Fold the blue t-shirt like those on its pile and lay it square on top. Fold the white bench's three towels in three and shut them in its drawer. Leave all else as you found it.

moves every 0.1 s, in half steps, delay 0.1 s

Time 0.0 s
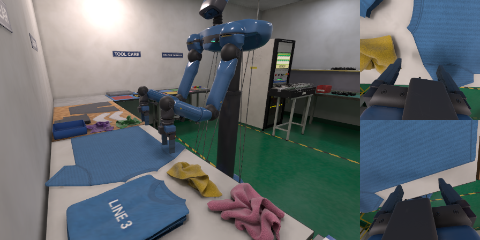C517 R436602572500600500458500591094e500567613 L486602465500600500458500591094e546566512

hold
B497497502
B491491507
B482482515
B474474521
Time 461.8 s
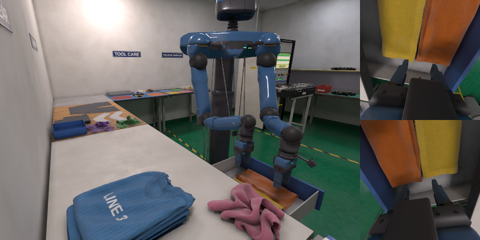C517 R583626467494600496417493445061e542583534 L612626424495600496583507555060e629570505

R473454498487488499500 L494440492
R469446498485486500500 L489430489
R468446496485486500500 L486434488
R468448496483488501500 L484438483
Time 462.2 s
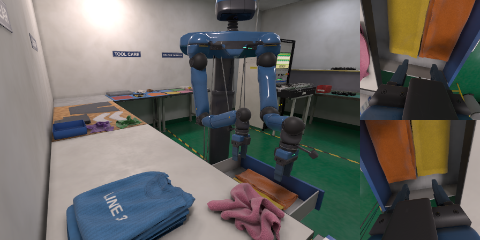C517 R577616467496599486422488439061e539584537 L610614422495600496583507555060e628568502

R468448496485488500500 L482442479498500501500
R468448496486486502500 L482446477494494502500
R468448496485486500500 L480450474488488503500
R469448498485488500500 L476452469486486504500
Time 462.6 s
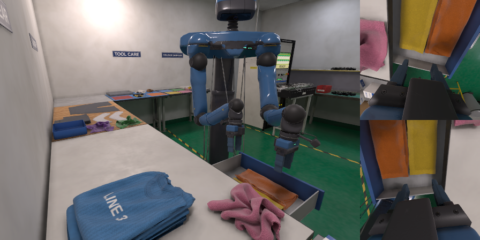C517 R570605466498597474429480433061e535585542 L606601417494600493581509558060e626564497

R471446497485488500500 L470452465486486504500
R468448496485486500500 L465452458484486503500
R468448496485486500500 L463456453484488503500
R468448496485488500500 L461460449486488504500
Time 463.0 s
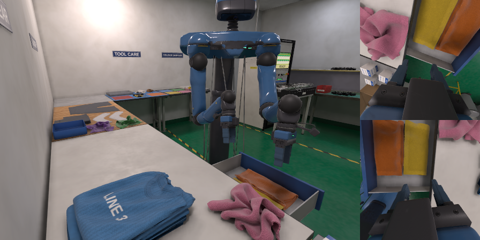C517 R563593466501593463436472429061e533585545 L599591408493598480574518565060e622560494

R470448495485488500500 L459462446486486504500
R470448495486488502500 L455464441484486503500
R471450497486488502500 L454466443486488502500
R482470499 L473480466492492501500
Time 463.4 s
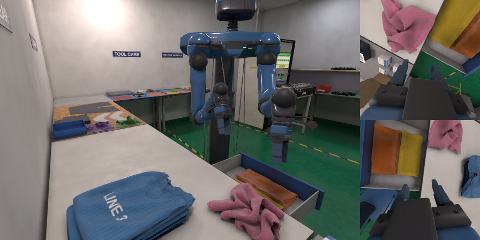C517 R556581465505588453443464426061e532585545 L590583396493595469567527569060e617552488

R496492500497498499500
L502500499498500501500
hold
R500500500 L503498501
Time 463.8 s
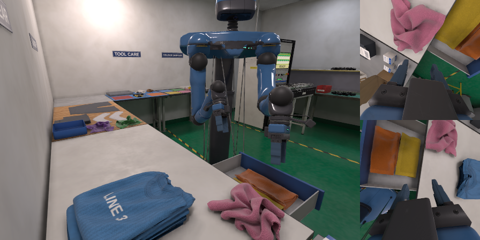C517 R555579465507587450444462426061e532585546 L587581393493594467565529570060e615549486

L505500502 B500500499
L508500503500498500500 B501499497
L512500503 B501499495
L519500503500498500500 B502499494
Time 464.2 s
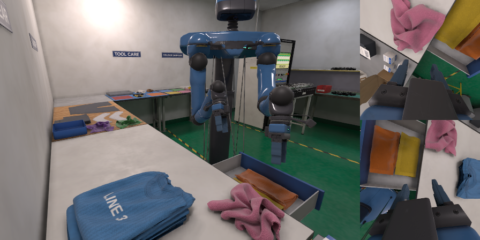C517 R554579464506587450444462427061e531585546 L587581393493594466565530570060e615549486

L526500504500496500500 B502498492
L531500506500496500500 B503498490
L534500507500496500500 B503498488
L537500510500494500500 B503497487
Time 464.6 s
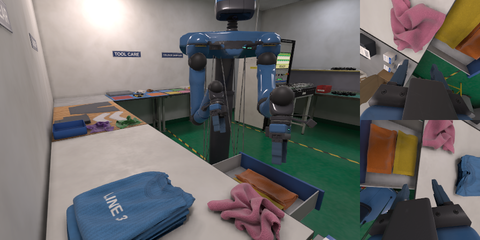C517 R550579464505587450442462428061e530585546 L588581393493594466565530570060e614552485

L541500511500494500500 B503497485
L548498510500494500500 B504497484
L550500511500492500500 B504496482
L555500511502492499500 B505496481
